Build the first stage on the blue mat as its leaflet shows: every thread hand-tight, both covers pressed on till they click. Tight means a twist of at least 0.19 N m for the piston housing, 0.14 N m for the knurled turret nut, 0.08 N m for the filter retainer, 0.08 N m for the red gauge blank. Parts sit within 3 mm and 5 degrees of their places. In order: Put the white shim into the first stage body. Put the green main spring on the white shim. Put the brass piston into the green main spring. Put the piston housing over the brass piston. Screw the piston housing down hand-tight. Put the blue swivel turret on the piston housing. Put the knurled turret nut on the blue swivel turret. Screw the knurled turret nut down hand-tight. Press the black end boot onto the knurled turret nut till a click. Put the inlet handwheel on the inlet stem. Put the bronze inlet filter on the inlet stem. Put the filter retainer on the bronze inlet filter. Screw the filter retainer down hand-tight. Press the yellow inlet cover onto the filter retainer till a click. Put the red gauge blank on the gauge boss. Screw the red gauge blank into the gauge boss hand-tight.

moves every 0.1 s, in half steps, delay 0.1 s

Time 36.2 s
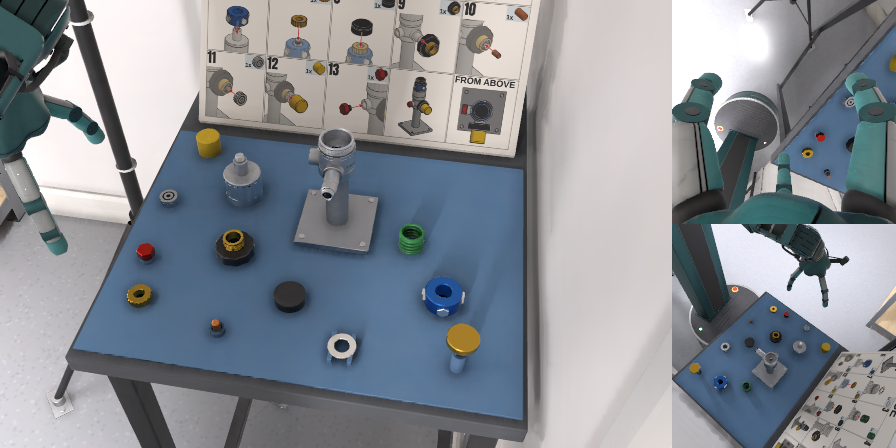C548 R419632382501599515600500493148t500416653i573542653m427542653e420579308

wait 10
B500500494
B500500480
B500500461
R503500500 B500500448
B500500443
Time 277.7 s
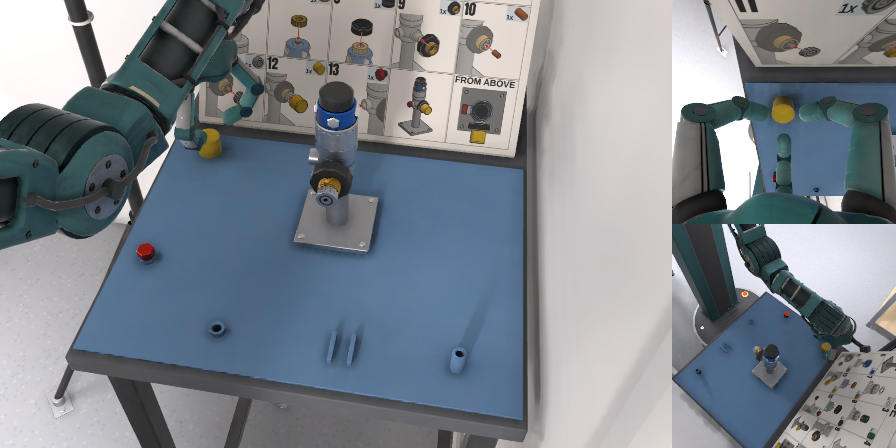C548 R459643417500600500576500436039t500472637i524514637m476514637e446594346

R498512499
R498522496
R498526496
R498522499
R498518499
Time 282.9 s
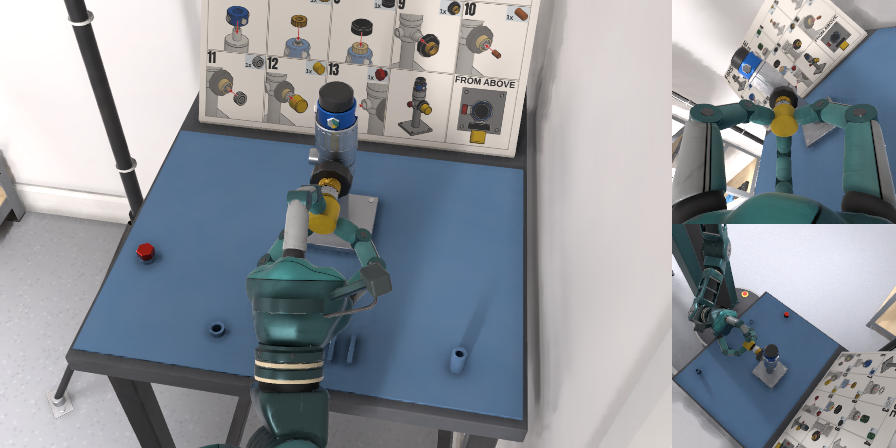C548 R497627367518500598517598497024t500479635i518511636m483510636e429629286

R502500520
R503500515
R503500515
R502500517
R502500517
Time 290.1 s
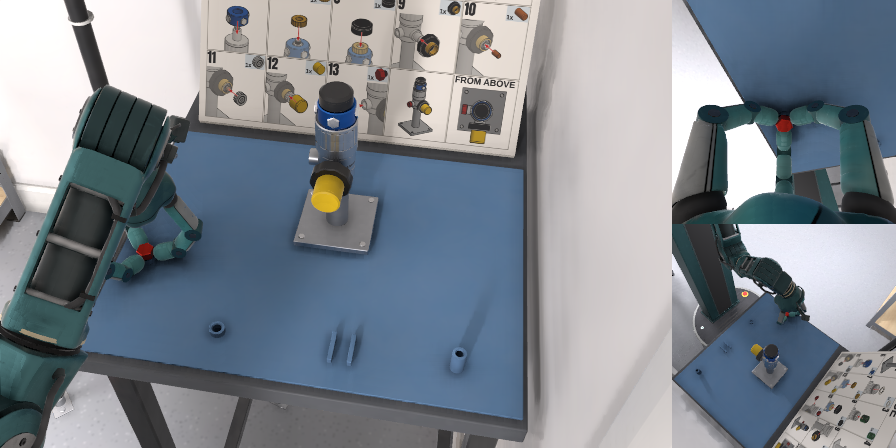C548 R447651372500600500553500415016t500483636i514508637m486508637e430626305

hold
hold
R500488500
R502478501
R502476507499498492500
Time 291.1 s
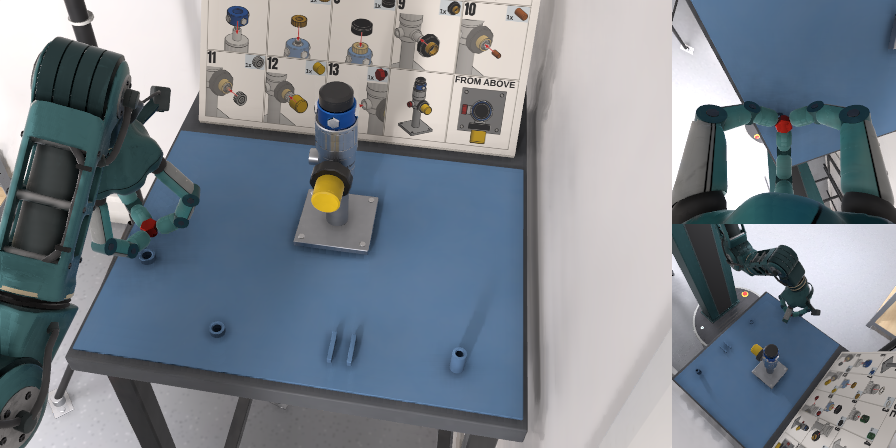C548 R450645376524597494557481420016t500483636i514508636m486508636e429623314

R532478530471478444500i496497498m504497497
R535478527467478446500t500503499m504497497
R541478525463478447500m504497497
R545480523460478451500i496497497m504497497
R549482518457476451500i496497497m504497497
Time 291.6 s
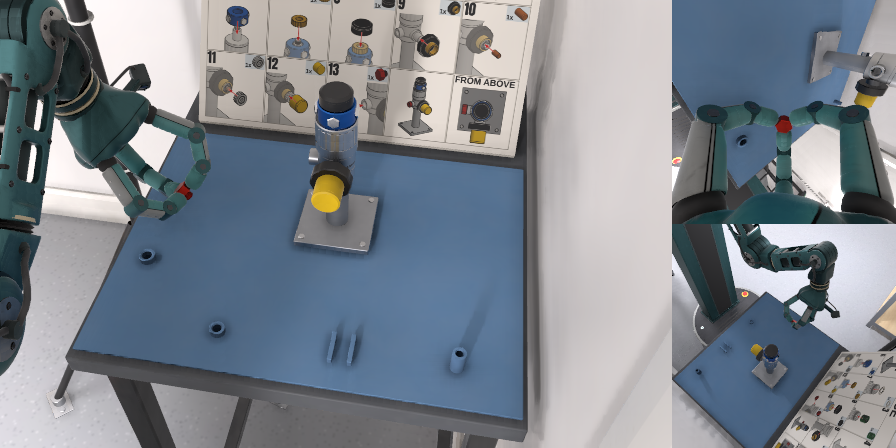C548 R461638383570568479549433444015t500484636i514508636m486508636e423617327

R552482515456476452500i496497497m504497497
R557480512455478457500m504497497
R562478508451478462500
R566478506449480465500
R567480502451484472500
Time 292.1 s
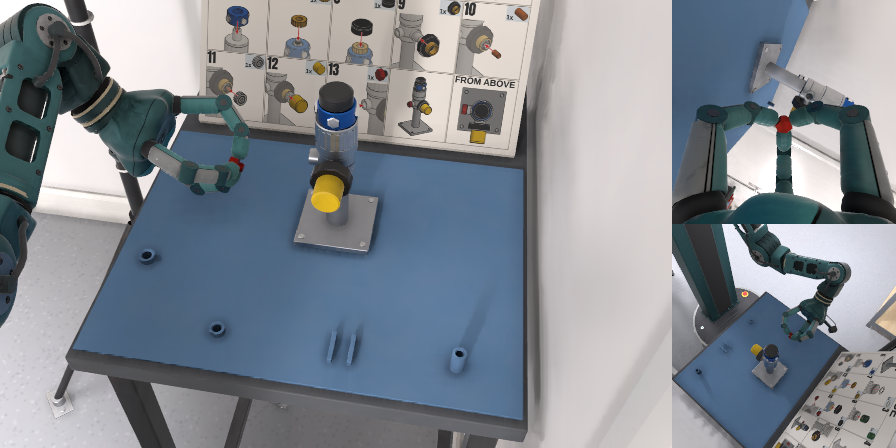C548 R476631387595523477521403488015t500484636i514508636m486508636e421613333

R555484498462490480500
R541490497474494487500
R525494497487496494500t500502498i497497498m503497498
R512498497i498498499m502497499
R507500498500500500500i498498499m502497499
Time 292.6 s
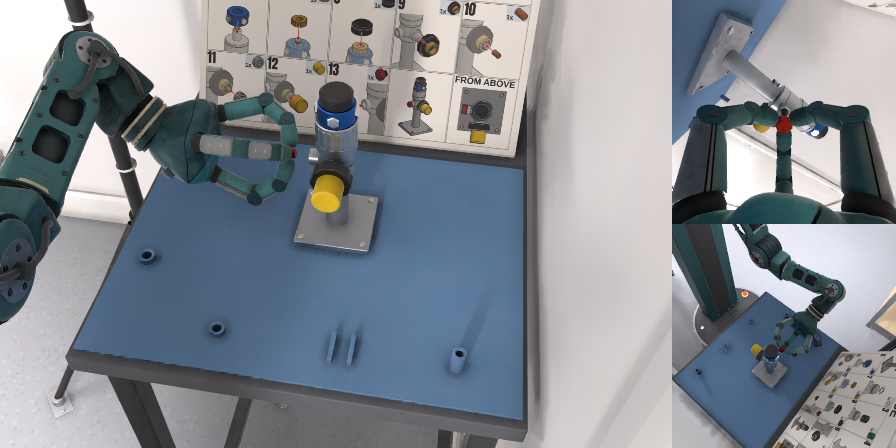C548 R489627387598500483504402520015t500484636i514508636m486508636e425611336

Ri498498498m502497498
R500500500t500501499i498498498m503497497
Ri498498498
R500500500i498497498m502497498
R508500496500500497500
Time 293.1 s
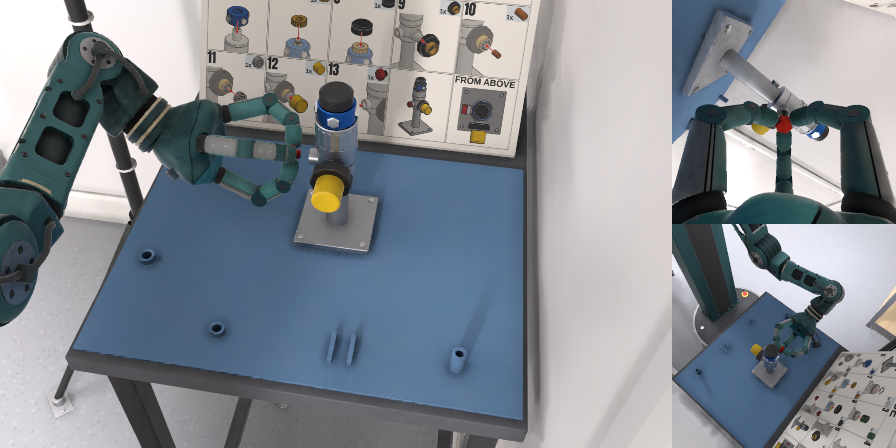C548 R490627387598500483504402520016t500483635i514508636m486508636e425611335

R518500494
R519500495
R515500497t500502499i498497498m503497498
R508500499i498497498m503497498
R503500500i498497498m503497498
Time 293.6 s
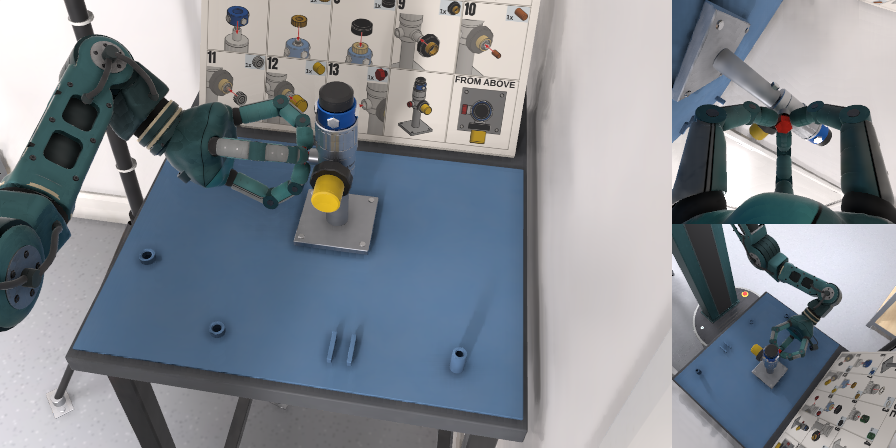C548 R494627386598499483503402520016t500483635i514508636m486508636e427611335

Ri498497499m503497498
Ri498497499m503497498
Ri498497498m503497498
Ri497497498m503497498
R500500500521500496500t500504498i495495496m506495496
R500500500557500489500t500507496i491493493m509493493
R500500500582498486500t500508496i490492493m510492492
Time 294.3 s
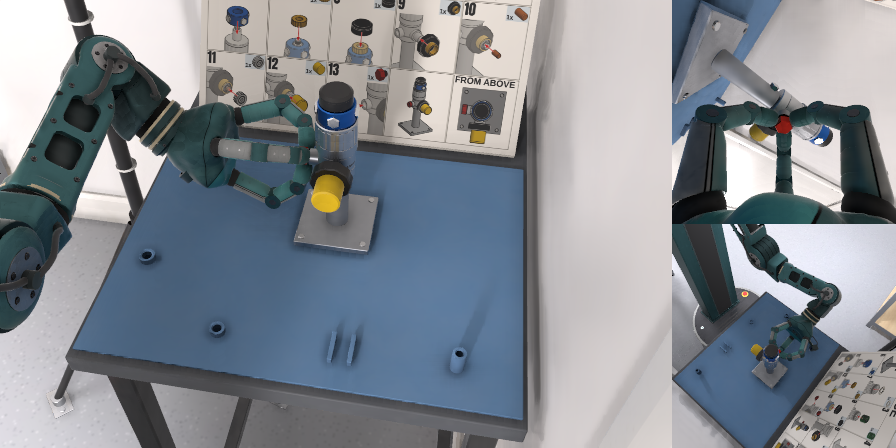C548 R494627386598499482502401515015t500484635i514508635m486508636e427612334

R498500499592498484500i490492493m511492492
R498500499592500484500t500508495i489492492m512491491
R498500499592500484500i489492492m511491491
R498500499593500482500i489492492m511491491
R498500499593500482500i489492492m511491491
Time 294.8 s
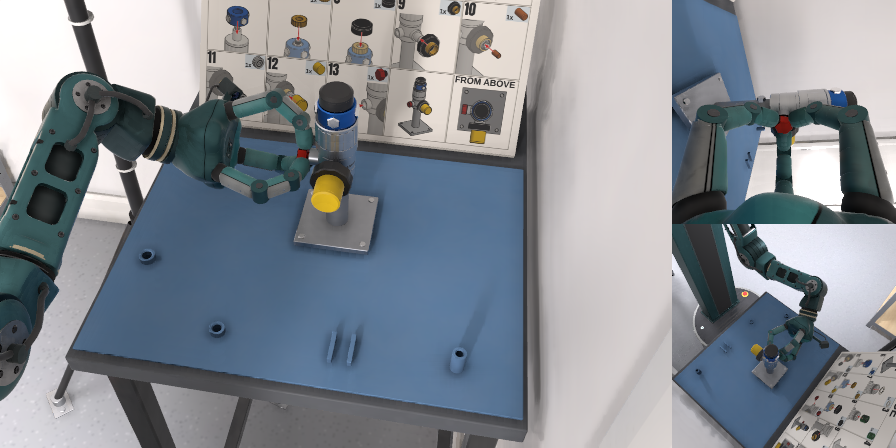C548 R494627386598500481488422438014t500484635i513507635m487507635e424620321

R500500497590500482500i490492492m511491491
R500500497588500483500i490492492m511491491
R498500499570498486500i490492492m511491491
R498500499537498491500i490492492m511491491
Ri490492492m511491491
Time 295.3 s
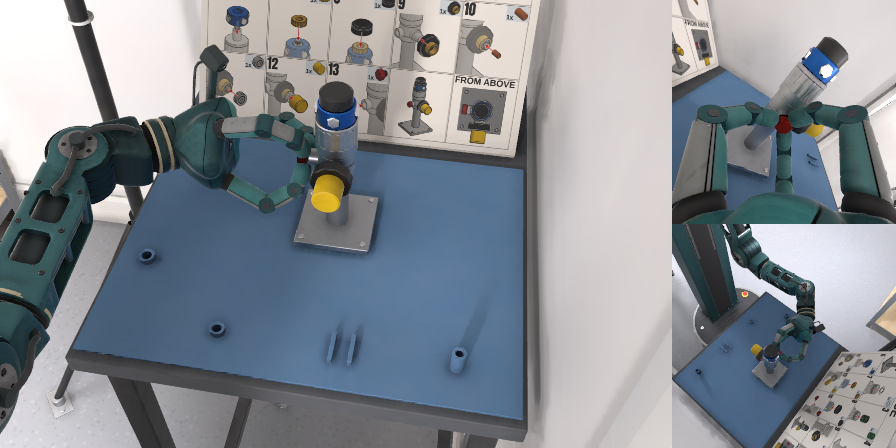C548 R494627386598501481481492402014t500484635i513507635m487507635e423623314

Ri490492492m511491491
Ri490492492m511491491
Rt500505498i494495496m506495496
Rt500501500i499499500m501499500
Rt500499500i501500500m499500500
R500500500497500500500t500498499i501501499m499501499
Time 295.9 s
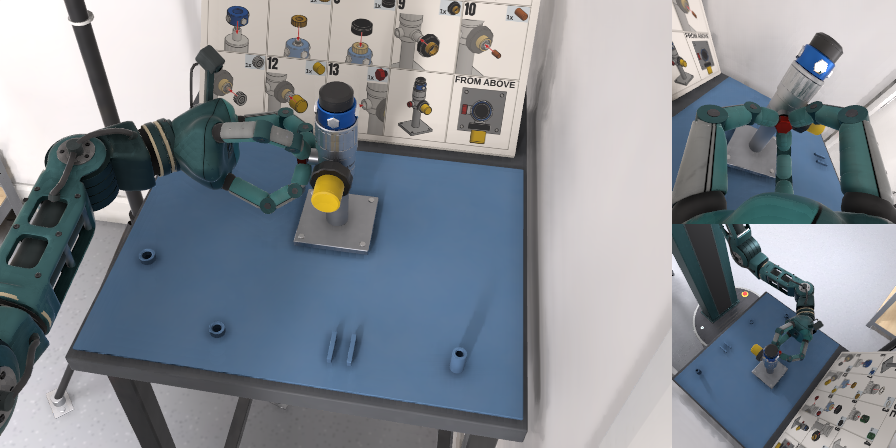C548 R494627386598500482482497402015t500484636i513508636m487508636e423623314

R501500498482500504500t500498499i501501499m499501499
R501500498450500509500t500498499i502501499m498501499
R500500500423500513500t500496500i503502500m497502500
R499498502411500516500
R498498503407498518500t500499500
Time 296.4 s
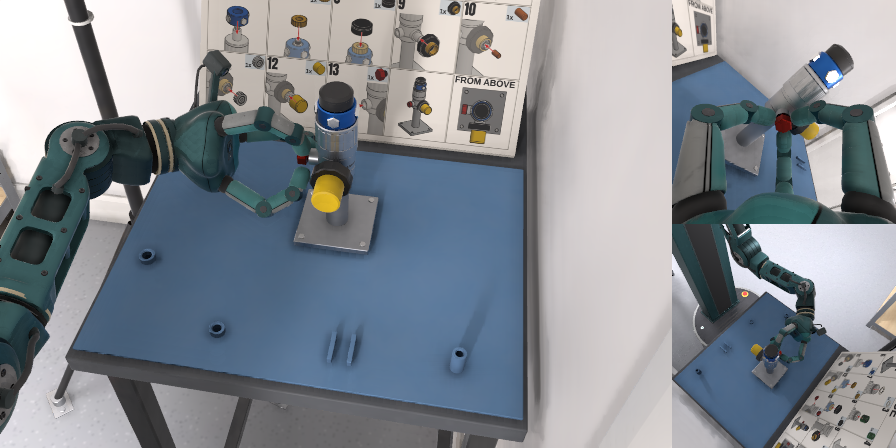C548 R494627386598499481482464408022t500480635i516509635m484509635e423623315

R498500503404498518500t500500501m498501501
R500498503404500518500i501501501
R500498503404500518500
R500498500404500518500
R500500500404502518500
